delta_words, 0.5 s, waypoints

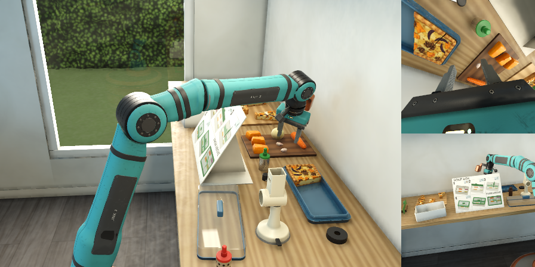R 331 615 1279, -1 96 27, -84 -16 52, 56. Base. Camera 761, 0 43 90, 100 -1 0

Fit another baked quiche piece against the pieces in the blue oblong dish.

R left 52 up 7 away 87 tipnear 1 ccw 41 tipright 2 B500500500
